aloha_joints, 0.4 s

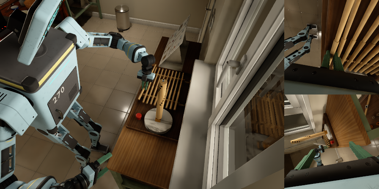R joints 4 41 5 115 -83 60 31, 404 -249 958, 42 83 -37, -17 -33 -93, 110. L joints 49 56 -45 97 80 -83 113, 431 324 873, -4 -31 -95, 99 -10 -1, 12. Torso joints 495. Base. Camera 642 -460 1815, -17 60 -78, 96 27 -1
[0.850, 0.983, -0.783, 1.699, 1.393, -1.445, 1.969, 0.11, 0.076, 0.714, 0.079, 2.013, -1.448, 1.044, 0.545, 1.00, 0.495, 0.000, 0.000, 0.000]

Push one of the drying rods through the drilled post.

[1.033, 0.924, -0.897, 1.691, 1.269, -1.654, 1.719, 0.00, 0.076, 0.714, 0.079, 2.015, -1.448, 1.044, 0.545, 1.00, 0.495, 0.000, 0.000, 0.000]
